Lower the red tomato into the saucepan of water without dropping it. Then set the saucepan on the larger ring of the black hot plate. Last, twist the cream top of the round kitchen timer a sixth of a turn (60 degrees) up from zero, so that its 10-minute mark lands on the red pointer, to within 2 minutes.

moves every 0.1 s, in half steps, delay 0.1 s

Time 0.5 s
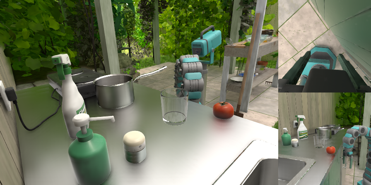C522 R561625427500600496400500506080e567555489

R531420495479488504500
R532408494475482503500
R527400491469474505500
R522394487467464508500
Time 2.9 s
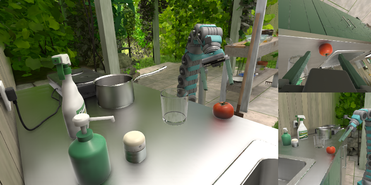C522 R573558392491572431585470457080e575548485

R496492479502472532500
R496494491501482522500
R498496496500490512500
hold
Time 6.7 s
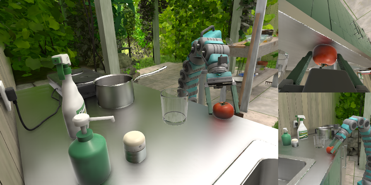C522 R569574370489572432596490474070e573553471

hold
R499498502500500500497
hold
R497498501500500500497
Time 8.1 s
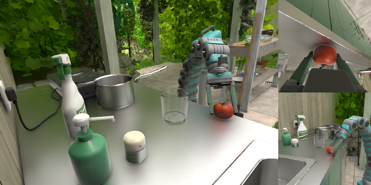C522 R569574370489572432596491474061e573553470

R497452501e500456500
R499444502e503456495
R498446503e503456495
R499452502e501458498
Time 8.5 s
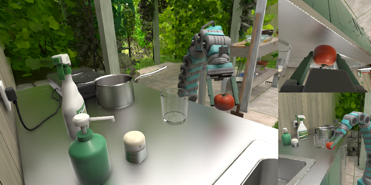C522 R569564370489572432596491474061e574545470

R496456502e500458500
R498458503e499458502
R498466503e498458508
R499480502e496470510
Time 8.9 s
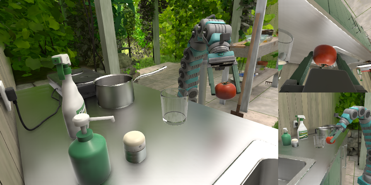C522 R569554370489572432596491474061e574535470

Re497490505
hold
hold
hold
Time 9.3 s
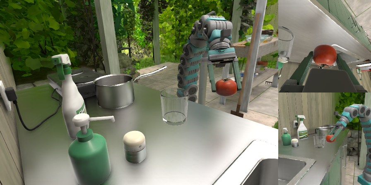C522 R569553370489572432596491474062e573532471

R494486510498500499500
R487474518498502499500
R469458532497504501500
R450450544497508501500
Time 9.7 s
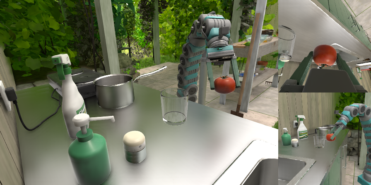C522 R568550372489572431596490474062e573531472

R426452553497514501500
R409462552496520502500
R400478549496524502500
R395486549497526501500
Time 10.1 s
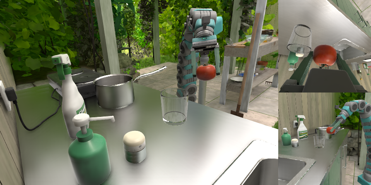C522 R553541382481570431593490465062e569529477

R392488547497526501500
R393488545497526501500
R393490545496526502500
R395490546496526502500
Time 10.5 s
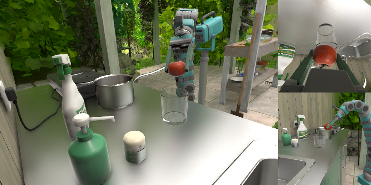C522 R530538391468568434585490448062e563528483

R395488546498526503500
R395488546498526503500
R395490546496526502500
R395492546496526502500
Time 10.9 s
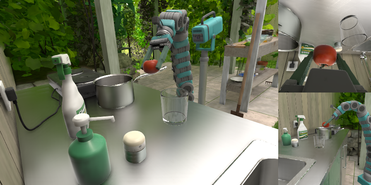C522 R507536401455566440574490433062e557528485

R404492542499524502500
R417492536501522503500
R440492525498516503500
R464496518499510502500
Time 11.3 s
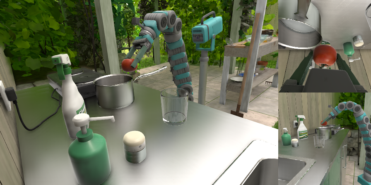C522 R486535409445565448561489421062e551529482

R485498509
hold
hold
hold
hold
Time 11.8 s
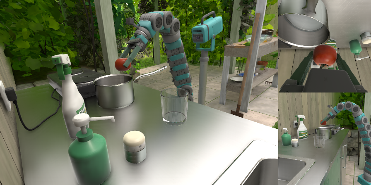C522 R481535412442565450557489419062e550530481

hold
R502498501
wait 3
R490502505500502500500
R478506510500506500500
R456514518501510498500
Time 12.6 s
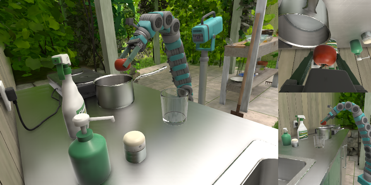C522 R480535412441565451556489418062e549530481

R440520525502512497500
R429526527503514495500
R431532526504516493500
R446548519509512489500
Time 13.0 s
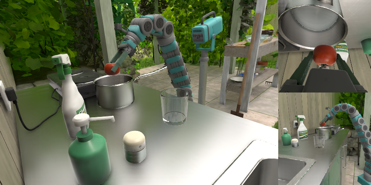C522 R467540417439568458548489413062e544532477

R463562510511508486500e461518467
R481568505510504483500e464510490
R492570505511502481500e471510494
R499562502510500483500
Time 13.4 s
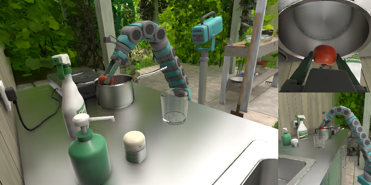C522 R460554418446577467542491410062e536536471

R502556501509498485500
R502550501508498486500
R502542501507500488500
R502532501505500491500
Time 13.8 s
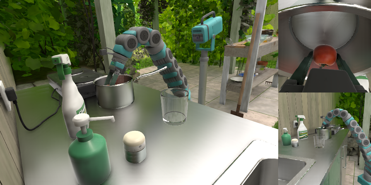C522 R460566418455585473542493410062e531539470

R501524503502500492500
R501518503501500494500
R502514501503500495500e490502496
R503506502
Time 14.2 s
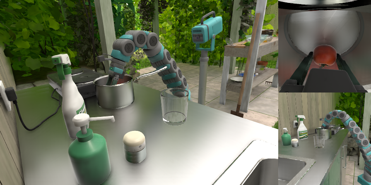C522 R460572418459588475542493409062e529540469

hold
hold
hold
hold
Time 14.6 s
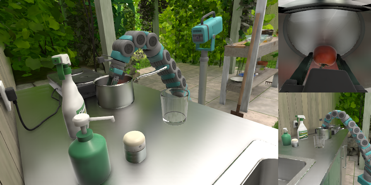C522 R460573418460588476542494409062e528540469

hold
hold
R501496503
hold
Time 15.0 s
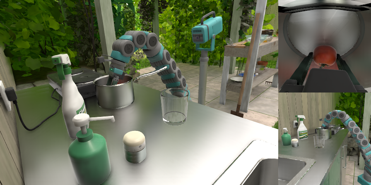C522 R460573418460588476542494409062e528540469

hold
hold
R501498503500500500511
hold
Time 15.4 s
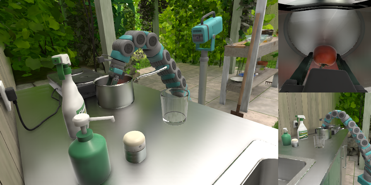C522 R460573418460588476542494409062e528540468

hold
hold
hold
R502498501
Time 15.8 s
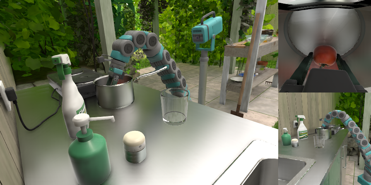C522 R460573419460588476542494409062e528540468

hold
hold
hold
hold
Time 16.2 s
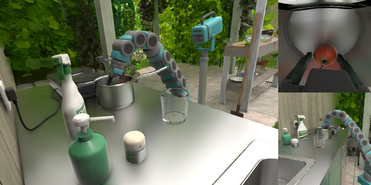C522 R460573418460588476542494409073e528540468

R501492503499500502500
R501482503497500505500
R502466501495500509500
R502450501493500512500
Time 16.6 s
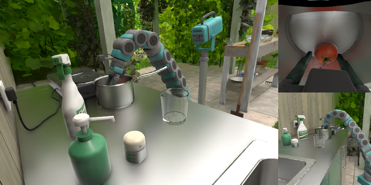C522 R460570419458587474542493409073e529540469

R503438502491500515500
R506428506489500519500
R517426510489500519479
R535430516490500517500
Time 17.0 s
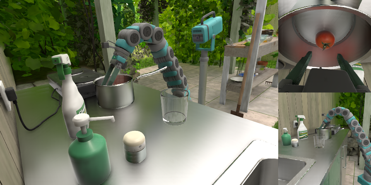C522 R461556419448579468543492410073e533537472

R550436521488504516500
R559440527484510514500
R561454523482516510500
R557468518479522508500
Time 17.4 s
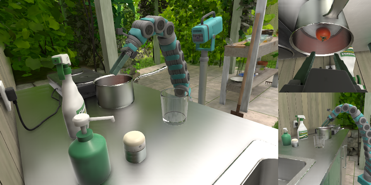C522 R472543424438570464539488409052e546530484

R551478517477526507500
R548484513475526506500
R547488512476526504500
R543490510476524504500
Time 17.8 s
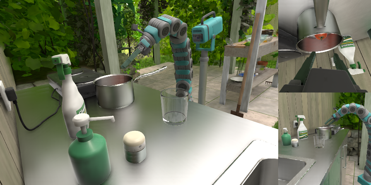C522 R484539427426559466520471406052e565528494

R534490509479520504500
R523496509486514501500
R512498503493508500500
hold
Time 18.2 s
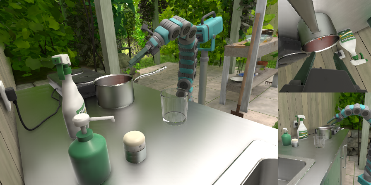C522 R490537429422553468510461409052e573528496

hold
R497498501500500500500
hold
hold
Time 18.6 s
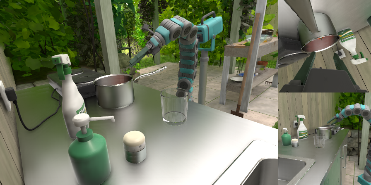C522 R490537429421553469510460409052e574529496

R501502503498502499500
R504504505497504498500e500500507
R507504507495506497500e500500512
R510506511491510495500e503500511
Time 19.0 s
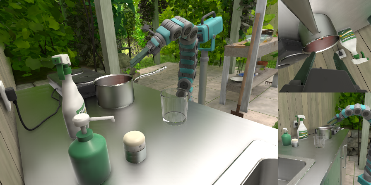C522 R491538429421553469507458409052e574528497

R515510514489512495500e506500513
R518512516487514494500e508502517
R519512519485516493500e507502516
R518512520484520495500e504502516
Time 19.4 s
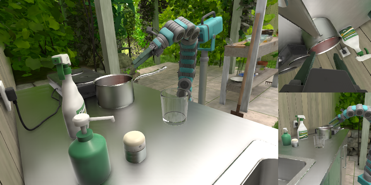C522 R494540432420553472497450413052e575529500

R517510522482522496500e502502520
R520506521479522496500e503502523
R519504523476522497500e503504523
R516502524475522499500e499504525
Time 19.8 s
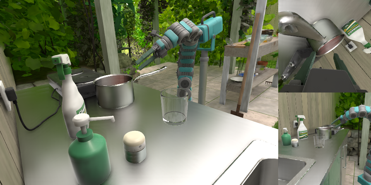C522 R499541437418552477483438423052e576529505

R514500523474522500500e496504526
R514496520471520501500e493504524
R513494517470520503500e492506521
R512490514470518503500e490506520
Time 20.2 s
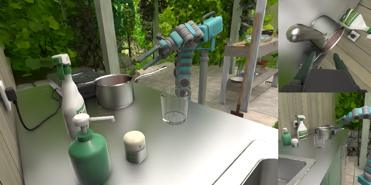C522 R502541442414546479473423442052e575530511

R512488512469516505500e489506519
R509486512469514505500e487506518
R507486507469512505500e486506515
R507484504471510506500e486506512
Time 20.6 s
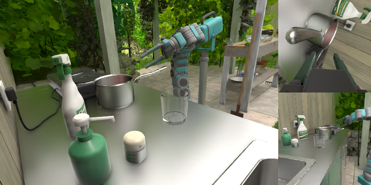C522 R505538445410537479471410468052e572532516

R506484501474508505500e488506509
R506486501475506503500e489504507
R504488500479506504500e490504505
R504492500485504502500e492502505
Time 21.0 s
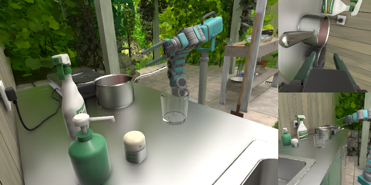C522 R507535445408530477472405485052e570533518

R503494499487502502500e495502504
hold
hold
R498500499500500500500
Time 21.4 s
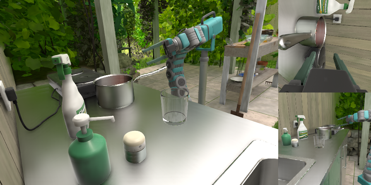C522 R507534446407527476473404493052e569534519

hold
R498504499
R499516497e513504506
R499532497499500502500e520510510
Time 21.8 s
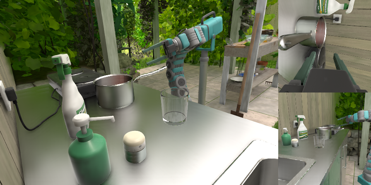C522 R507535445407527476474404493052e570534519

R499550497498500503500
R498560492499500506500
R500562481500500504500
R501550472499500502500
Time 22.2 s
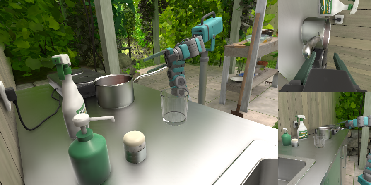C522 R507546444406523476478403494052e572537521

R501530461
R500512458
R499504464
R498502476500500500500
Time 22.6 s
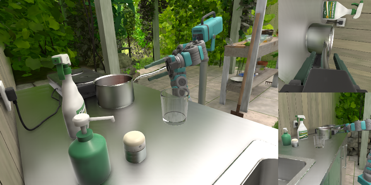C522 R508551436406523476478403494052e574538514

hold
hold
hold
hold
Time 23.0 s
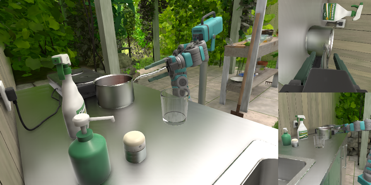C522 R508552434406523476478403495052e575538511

R498500499
hold
R497500498
hold
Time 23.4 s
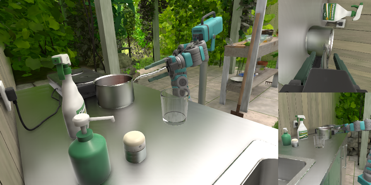C522 R508552434406523476478403495052e575538511

R497502498
hold
hold
hold
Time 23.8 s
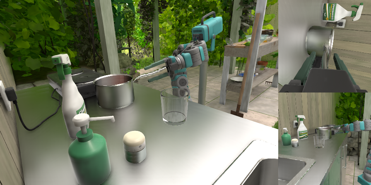C522 R508552434406523476478403495052e574538511

Re490500501
Re480500502
R497498501e471500501
Re466502498
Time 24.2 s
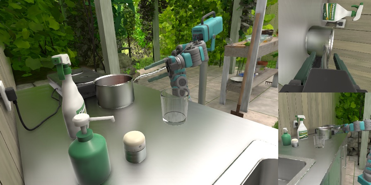C522 R508552434406523476478403494052e572538511

R498500499500500500500e470502496
Re483502497
hold
hold
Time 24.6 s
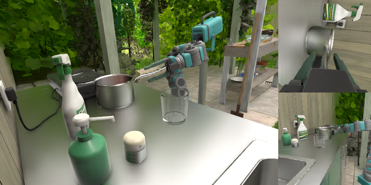C522 R507552434406523476478403494052e566538510

hold
R498500499500500500460
R498500499500500500460
R500500500500500500460
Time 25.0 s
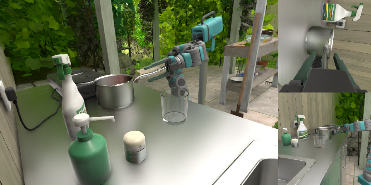C522 R507552434406522476478403494052e567538510

hold
hold
R498500499500500500460
R498500499500500500467
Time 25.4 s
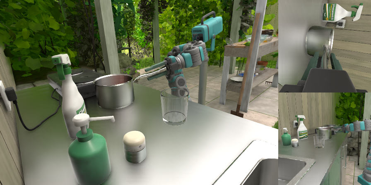C522 R508552434406522476478403494024e567538510

hold
hold
hold
hold
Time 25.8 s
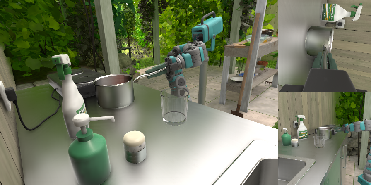C522 R508552434405521476479402495016e567539510

hold
hold
hold
hold
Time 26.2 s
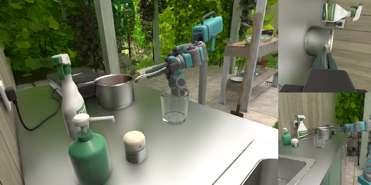C522 R508552434405521476479402495015e567539510

R497496501500500500500
R497492501498500503500e514500504
R494480499498500508500e530500504
R491466499496500514500e532500501
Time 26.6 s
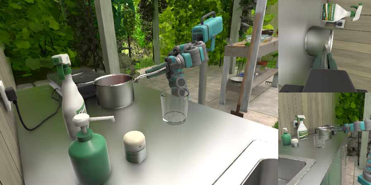C522 R507551434406522476479402494015e568538511

R488450500496502518500
R486434503
R482426503496504518500
R479422504
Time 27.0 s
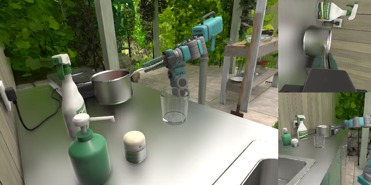C522 R505542433405522477479402494017e570536510

R475426506
R469430512496504514500
R461440521495506516500
R456448530495508516500e487502511
